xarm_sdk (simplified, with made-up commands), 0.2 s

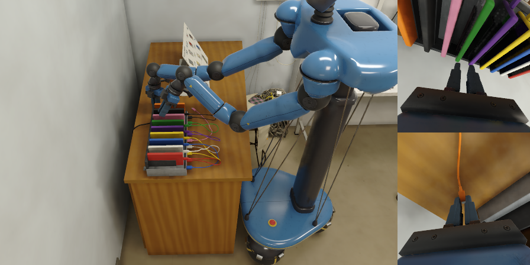R 715 -285 791, 4 5 -100, -82 58 -1, 11. L 657 -60 931, 50 10 -86, -21 98 -1, 18. Base. Camera 502 1146 1915, -1 -73 -68, -100 3 -1
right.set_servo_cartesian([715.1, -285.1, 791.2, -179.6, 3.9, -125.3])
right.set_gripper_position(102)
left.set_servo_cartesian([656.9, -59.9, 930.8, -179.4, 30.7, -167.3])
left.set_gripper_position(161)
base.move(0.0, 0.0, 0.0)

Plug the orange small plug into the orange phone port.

right.set_servo_cartesian([715.6, -284.9, 790.8, -179.6, 3.8, -125.3])
right.set_gripper_position(2)
left.set_servo_cartesian([657.1, -59.9, 930.6, -179.4, 30.7, -167.3])
base.move(0.1, 0.0, 0.0)
